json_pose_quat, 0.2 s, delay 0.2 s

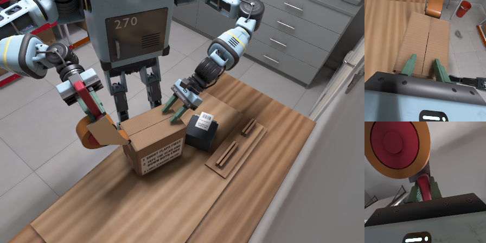R 520 -290 384, 95 16 -25, -11 97 19, 22. L 482 -45 220, 9 -72 -68, -99 -11 0, 45. Base. Camera 1008 -331 938, -52 34 -78, 46 88 8
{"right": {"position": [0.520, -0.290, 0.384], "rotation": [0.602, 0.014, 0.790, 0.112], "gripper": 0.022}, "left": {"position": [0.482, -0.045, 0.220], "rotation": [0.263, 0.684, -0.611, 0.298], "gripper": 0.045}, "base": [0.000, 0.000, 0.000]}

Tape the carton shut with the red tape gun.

{"right": {"position": [0.519, -0.275, 0.395], "rotation": [0.601, 0.022, 0.789, 0.122], "gripper": 0.000}, "left": {"position": [0.482, -0.044, 0.207], "rotation": [0.256, 0.687, -0.615, 0.290]}}
